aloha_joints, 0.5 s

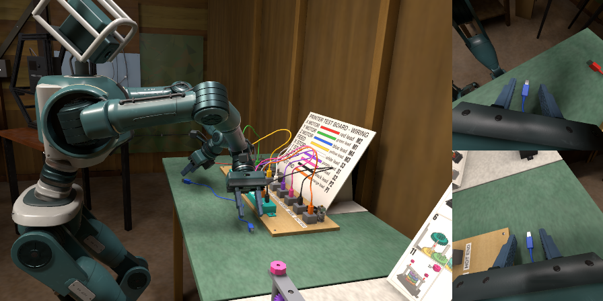R joints 104 19 -131 89 87 -97 -23, 477 -262 53, -5 -72 -70, -100 6 1, 44. L joints 95 13 -118 86 115 -106 22, 364 140 53, -49 51 -71, 72 69 -1, 44. Torso joints 334. Base. Camera 169 -1109 467, 25 93 -25, 97 -25 3
[1.664, 0.230, -2.053, 1.506, 2.012, -1.848, 0.385, 0.40, 1.807, 0.338, -2.286, 1.547, 1.525, -1.694, -0.394, 0.40, 0.334, 0.000, 0.000, 0.000]

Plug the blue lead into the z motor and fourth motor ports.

[1.617, 0.215, -2.069, 1.472, 1.972, -1.824, 0.365, 0.19, 1.743, 0.309, -2.279, 1.458, 1.543, -1.693, -0.363, 0.22, 0.334, 0.000, 0.000, 0.000]
